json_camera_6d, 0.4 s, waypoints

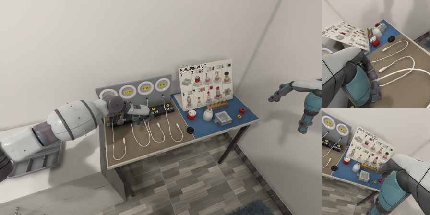R 442 15 494, 0 69 72, -9 -72 69, 119, tips 21 -14 152, 30 130 154, 6 130 155. L -100 88 864, 10 62 78, -91 37 -18, 0, tips 24 -44 133, 27 -69 135, 9 -55 79. Base. Head -5 46. Camera 748, 0 -69 -72
{"right": {"position": [0.442, 0.015, 0.494], "rotation": [-0.996, 0.060, -0.061, -0.085, -0.718, 0.691], "gripper": 0.119, "thumb": [0.021, -0.014, 0.152], "index": [0.030, 0.130, 0.154], "middle": [0.006, 0.130, 0.155]}, "left": {"position": [-0.100, 0.088, 0.864], "rotation": [0.405, 0.691, -0.599, -0.909, 0.373, -0.184], "gripper": 0.000, "thumb": [0.024, -0.044, 0.133], "index": [0.027, -0.069, 0.135], "middle": [0.009, -0.055, 0.079]}, "base": [0.000, 0.000, 0.000], "head": [-0.087, 0.803]}

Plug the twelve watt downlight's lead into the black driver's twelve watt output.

{"right": {"position": [0.442, 0.015, 0.495], "rotation": [-0.996, 0.061, -0.060, -0.085, -0.717, 0.692], "gripper": 0.119, "thumb": [0.021, -0.014, 0.152], "index": [0.030, 0.130, 0.154], "middle": [0.006, 0.130, 0.155]}, "left": {"position": [-0.051, 0.038, 0.853], "rotation": [0.473, 0.448, -0.759, -0.709, 0.705, -0.025], "gripper": 0.001, "thumb": [0.025, -0.050, 0.130], "index": [0.028, -0.064, 0.132], "middle": [0.009, -0.055, 0.079]}, "base": [0.000, 0.000, 0.000], "head": [-0.090, 0.802]}
